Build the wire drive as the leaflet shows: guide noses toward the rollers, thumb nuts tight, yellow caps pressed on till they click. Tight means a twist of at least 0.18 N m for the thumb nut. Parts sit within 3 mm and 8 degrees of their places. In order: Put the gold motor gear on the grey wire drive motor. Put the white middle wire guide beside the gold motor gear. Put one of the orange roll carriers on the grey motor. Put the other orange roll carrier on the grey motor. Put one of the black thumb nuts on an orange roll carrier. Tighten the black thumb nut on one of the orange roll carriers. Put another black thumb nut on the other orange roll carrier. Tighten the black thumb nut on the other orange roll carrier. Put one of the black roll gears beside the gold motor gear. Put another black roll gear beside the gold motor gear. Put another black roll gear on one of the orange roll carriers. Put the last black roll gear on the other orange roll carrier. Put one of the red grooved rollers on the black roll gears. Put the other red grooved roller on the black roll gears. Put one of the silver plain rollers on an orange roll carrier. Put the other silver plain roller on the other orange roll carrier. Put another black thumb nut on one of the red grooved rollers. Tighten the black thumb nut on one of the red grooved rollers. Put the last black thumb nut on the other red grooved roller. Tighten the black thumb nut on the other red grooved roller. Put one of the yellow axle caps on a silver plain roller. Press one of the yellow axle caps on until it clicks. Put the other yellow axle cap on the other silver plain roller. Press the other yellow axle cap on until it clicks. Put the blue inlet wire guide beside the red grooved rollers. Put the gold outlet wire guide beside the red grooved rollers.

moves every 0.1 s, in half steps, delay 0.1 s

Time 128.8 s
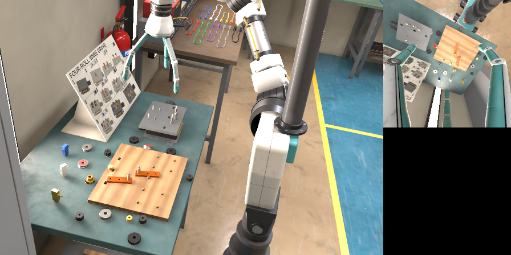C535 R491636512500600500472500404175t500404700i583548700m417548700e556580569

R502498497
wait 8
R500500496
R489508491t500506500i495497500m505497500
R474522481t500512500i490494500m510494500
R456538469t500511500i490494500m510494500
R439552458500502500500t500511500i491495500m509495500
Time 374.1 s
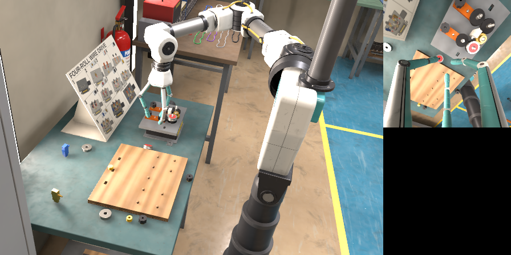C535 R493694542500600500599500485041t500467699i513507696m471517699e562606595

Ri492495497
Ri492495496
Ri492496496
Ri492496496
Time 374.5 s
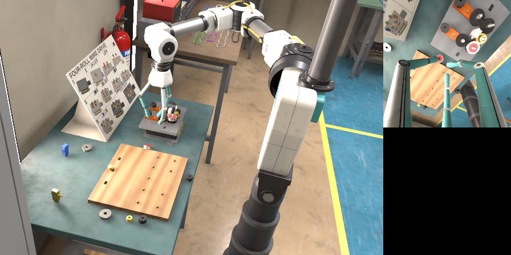C535 R493694542500600500599500485033t500467699i502501691m471517699e562606595

Ri492496496
Ri493495496
Ri493496495
Ri493496495
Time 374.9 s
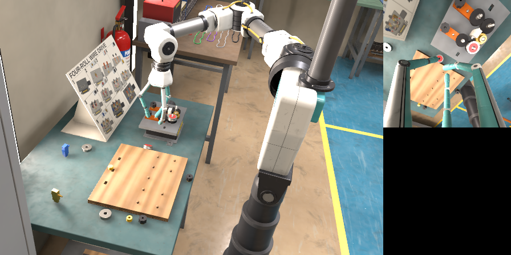C535 R493694542500600500599500485037t500467699i493496687m471517699e562606595

R499500494500498500500i493496495
R493502488502494501500i493496495
R487510480503486499500i493496495
R481524474506478499500i493496494
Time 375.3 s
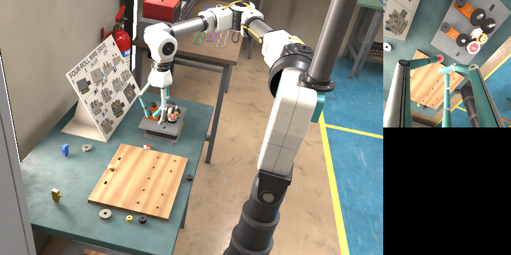C535 R493694541500600500599500487045t500467699i483490679m471517699e561606594

R480540473506470499500i493496494
R482550476506468499500i494496494
R484554480506466499500i494496494e463514483
R489558484506466499500i494497494
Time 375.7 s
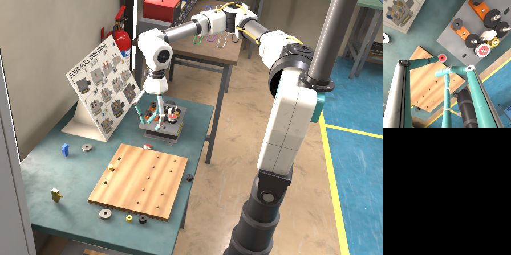C535 R490699538501600503600499501051t500467699i475486673m471517699e555608592

R492558487507466497500i494497494
R494556491507468497500i494497493
R496550495506472499500i495497494
R499540497503478499500i496498495
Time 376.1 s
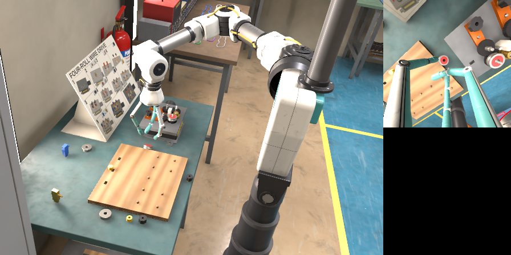C535 R488709536502600507598497520057t500467699i468481664m471517699e549610589

R501528498503486499500i498499495
Ri499499496
R502506497i499499496
Ri499499496
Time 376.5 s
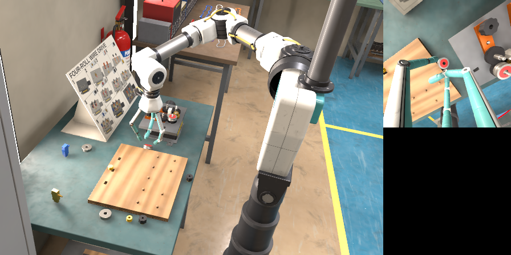C535 R487715537502600508595496529060t500467699i464479657m471517699e547613588

hold
Ri499500496
R501498498500498500500i499500496
R501500498500496500500i499500496
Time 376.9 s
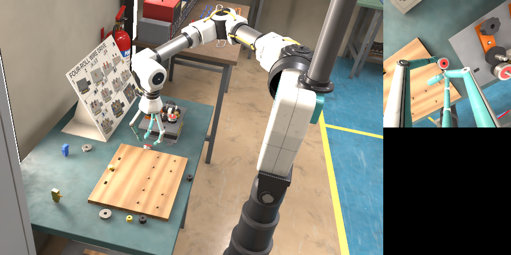C535 R488715536502600509595496530061t500467699i462478652m471517699e547613588

R501506498500492500500i499499496
R501516498500492500500i499499496
R501522498500492500500i500500496
R501528498i500500496
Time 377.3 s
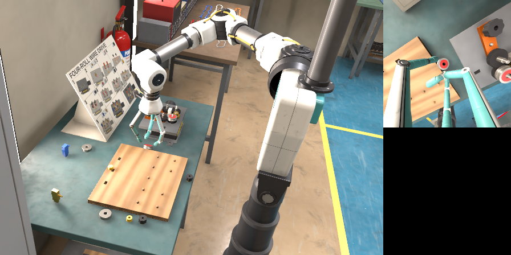C535 R488717537502600508594496533062t500467699i461478647m471517699e547613588

R501528498i500500496
R503524499i500500496
R503516499i500500496
R503508499i500500496
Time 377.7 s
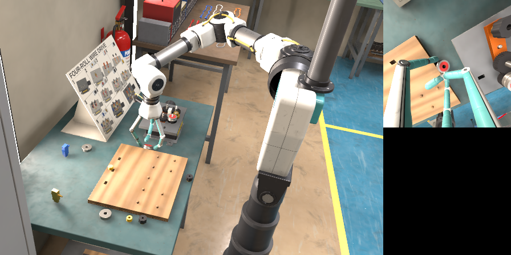C535 R488722537502600508594496535062t500467699i461478641m471517699e546616587

Ri500500496
R501500498i500500496
Ri500500496
Ri500500496
Ri500500496
Rt500507500i500500496m506496500
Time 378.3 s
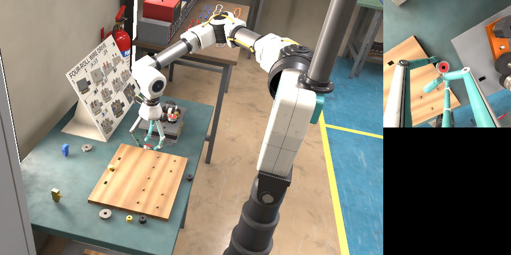C535 R488723537501600508594496535062t500467699i461478633m471517699e546616587

Ri500500496
Rt500506500i500500496m506497500
Rt500504500i500500496m504498500
Rt500505500i500500496m506497500
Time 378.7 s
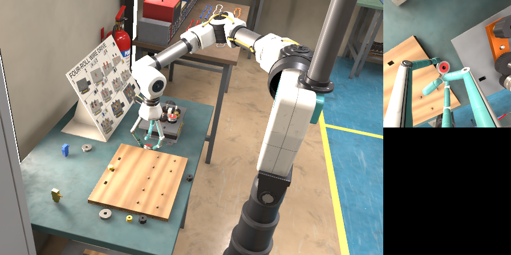C535 R488723537501600508594496535053t500474700i461478627m477514700e546616587

Rt500506499i501500496m506496500
Rt500507499m506494500
Rt500507498m506492498
Rm505490497
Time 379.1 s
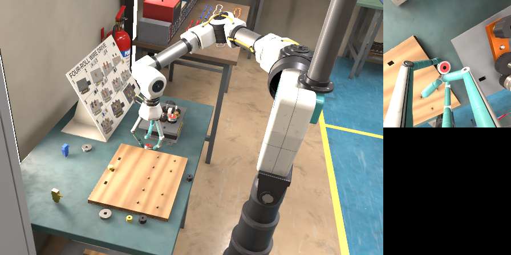C535 R488723537501600508594496535051t500476700i462478623m477515701e546616587

Rm504489498
hold
hold
R497496498508500498500
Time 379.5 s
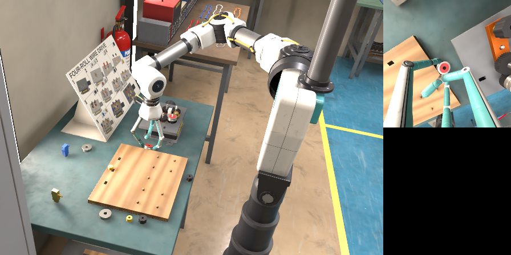C535 R488723537501600508594496535051t500476699i462478623m475513701e546616587

R488496500517502499500
R479498503527502496500
R471500505532500495500
R463500509535500494500e426492445
